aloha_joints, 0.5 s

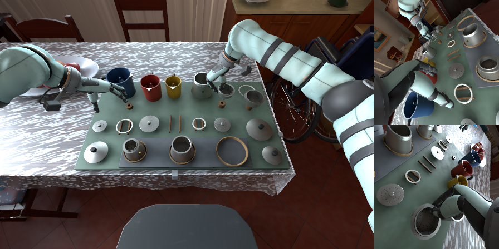R joints 77 38 -56 71 113 -94 -12, 577 -117 873, -3 -32 -95, 11 94 -32, 0, tips 12 34 104, 15 43 105, 3 43 104. L joints 43 75 -31 113 112 -71 0, 472 243 919, 0 0 -100, -50 87 0, 77, tips 13 5 105, 18 -84 105, 3 -84 105. Torso joints 212. Head 0 49. Camera 154 1 1319, 52 0 -85, 0 -100 0
[0.755, 1.303, -0.533, 1.978, 1.956, -1.244, 0.007, 0.95, 0.013, 0.005, 0.105, 0.018, -0.084, 0.105, 0.003, -0.084, 0.105, 1.336, 0.671, -0.985, 1.240, 1.979, -1.649, -0.203, 0.00, 0.012, 0.034, 0.104, 0.015, 0.043, 0.105, 0.003, 0.043, 0.104, 0.212, 0.001, 0.856]

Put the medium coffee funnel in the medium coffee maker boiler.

[0.755, 1.302, -0.533, 1.977, 1.956, -1.244, 0.007, 0.95, 0.013, 0.005, 0.105, 0.018, -0.084, 0.105, 0.003, -0.084, 0.105, 1.430, 0.735, -1.066, 1.622, 1.960, -1.634, 0.345, 0.01, 0.015, 0.049, 0.098, 0.016, 0.031, 0.100, 0.003, 0.041, 0.104, 0.212, 0.001, 0.856]
